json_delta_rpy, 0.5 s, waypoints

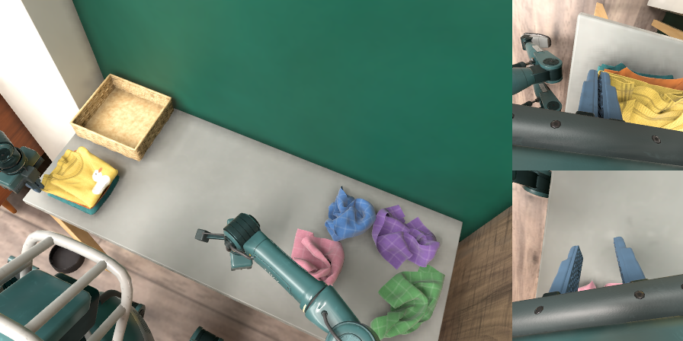R 375 -171 893, 8 8 -99, 86 50 12, 40. L 341 420 840, 1 -7 -100, 100 -1 1, 3. Base. Camera 75 -297 1911, 46 15 -88, 39 -92 5

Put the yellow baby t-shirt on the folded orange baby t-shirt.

{"right": {"position": {"x": -0.1, "y": 0.0, "z": 0.0}}, "left": {"position": {"x": 0.0, "y": 1.0, "z": -0.1}, "grip": 0.06}, "base": {"forward": -0.1, "left": 0.0, "turn_left": 0.0}}
